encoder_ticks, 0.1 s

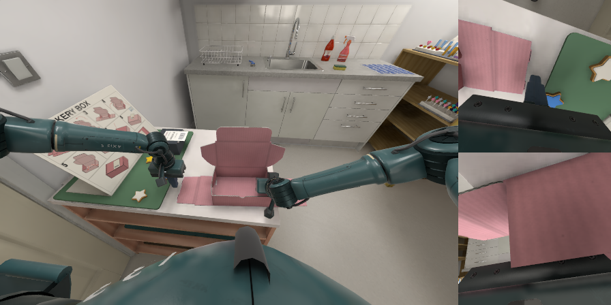R joints 88 27 -128 111 -159 64 -65, 491 -107 26, 69 3 -72, -5 100 0, 2. L joints 96 49 -124 102 -93 59 -124, 441 257 29, 2 -1 -100, -5 100 -1, 0. Torso joints 402. Base. Head 6 43. Camera 111 8 535, 72 7 -69, 10 -100 0
3045,2354,590,3313,240,2780,1305,2,3139,2608,633,3213,985,2720,640,0,402,0,0,2048,2113,2542

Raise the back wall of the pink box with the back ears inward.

3034,2350,586,3307,213,2791,1317,1,3135,2600,633,3205,990,2724,639,0,402,0,0,2048,2113,2542
